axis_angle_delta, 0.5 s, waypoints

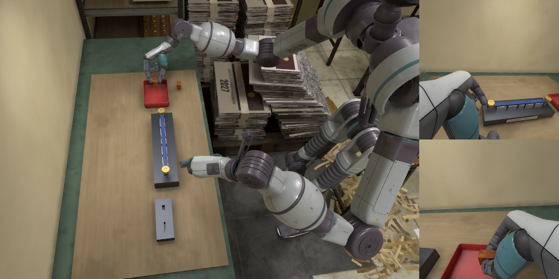R 775 -343 78, 7 62 -78, 99 -12 0, 4, tips 21 41 152, 24 76 154, 9 55 79. L 650 200 201, 2 -62 -78, -100 -5 1, 38, tips 22 -18 143, 22 -98 145, 9 -54 93. Camera 774 794 1126, -14 -59 -80, -99 16 6

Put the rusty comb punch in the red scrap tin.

right position: 0.2 -0.1 -3.0; rotation: -0.41 -0.69 -0.60 0.6; gripper: 0.0; thumb: 0.2 1.4 -0.4; index: 0.2 -1.4 -0.4; middle: 0.0 0.0 0.0
left position: 0.0 0.0 0.1; rotation: -0.81 -0.54 0.21 0.1; gripper: 3.8; thumb: 0.0 0.0 0.0; index: 0.0 0.0 0.0; middle: 0.0 0.0 0.0
